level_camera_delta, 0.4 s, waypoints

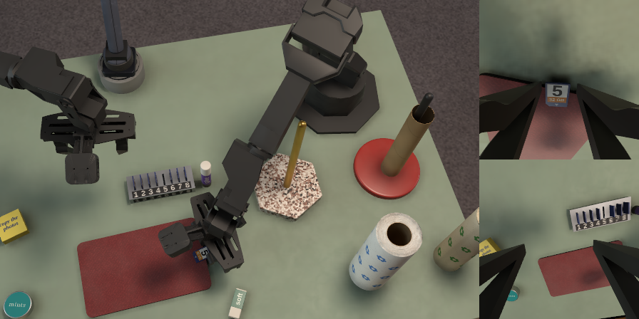R -220 964 481, 0 100 1, 100 0 6, 66. L -28 1130 352, -22 97 -11, 43 0 -90, 34. Camera 1149, 3 90 44, 100 -3 0

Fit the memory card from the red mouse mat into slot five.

R500500500500500500500 L498502502500500500493
